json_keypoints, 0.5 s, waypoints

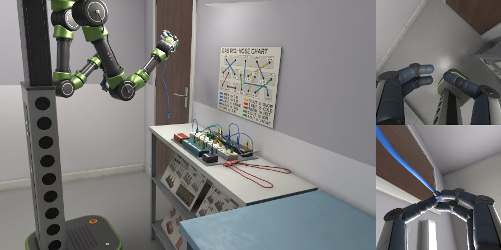R 628 37 1439, 26 82 50, -94 9 34, 0, tips 0 -9 129, 12 12 131, -12 3 129. L 359 342 1057, 10 33 -94, 48 -84 -24, 16, tips 0 17 130, 12 -16 131, -12 -16 130. Base. Camera -317 -1566 1334, 55 80 -24, 83 -56 3
{"right": {"points": [596.3, -61.8, 1378.6, 637.4, 36.1, 1435.6, 618.6, 37.9, 1442.3], "thumb": [0.0, -9.2, 129.4], "index": [11.5, 12.5, 131.3], "middle": [-11.5, 2.8, 128.6]}, "left": {"points": [346.4, 302.7, 1169.7, 367.6, 327.0, 1052.7, 350.2, 357.3, 1061.4], "thumb": [0.0, 17.1, 129.8], "index": [11.5, -16.0, 130.7], "middle": [-11.5, -16.1, 130.5]}, "base": [0.0, 0.0, 0.000]}

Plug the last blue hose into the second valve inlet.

{"right": {"points": [595.1, -62.9, 1379.4, 636.2, 34.9, 1436.4, 617.4, 36.8, 1443.1], "thumb": [0.0, -6.7, 128.7], "index": [11.5, 3.8, 126.2], "middle": [-11.5, 2.8, 128.5]}, "left": {"points": [345.4, 302.2, 1170.2, 366.8, 326.5, 1053.2, 349.3, 356.9, 1061.9], "thumb": [0.0, 17.6, 130.0], "index": [11.5, -15.5, 131.1], "middle": [-11.5, -15.3, 130.9]}, "base": [2.1, 3.1, -0.013]}
